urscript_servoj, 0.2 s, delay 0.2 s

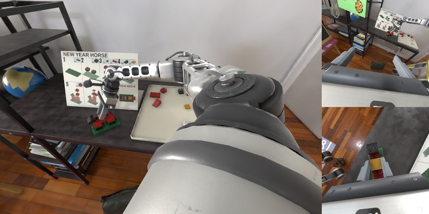R joints 61 60 -73 76 -75 58 -56, 528 -318 83, 26 46 -85, 87 -48 0, 31. L joints -29 48 57 107 124 -88 122, 318 402 276, 53 -78 -34, -82 -57 4, 110. Torso joints 394. Base. Head -62 43. Camera 79 -73 523, 35 -65 -68, -88 -48 0
servoj([1.0623, 1.0405, -1.2740, 1.3224, -1.3135, 1.0091, -0.9792]) # right
rq_move(184) # right
servoj([-0.4983, 0.8305, 0.9970, 1.8729, 2.1654, -1.5304, 2.1243]) # left
rq_move(0) # left
set_torso([0.394])
set_base([0.000, 0.000, 0.0000])
set_head([-1.0737, 0.7438])

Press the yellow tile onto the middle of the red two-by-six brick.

servoj([1.0479, 1.0216, -1.2793, 1.2936, -1.3140, 1.0006, -0.9954]) # right
rq_move(255) # right
servoj([-0.4966, 0.8342, 0.9930, 1.8731, 2.1643, -1.5268, 2.1270]) # left
set_base([0.000, 0.000, 0.0003])
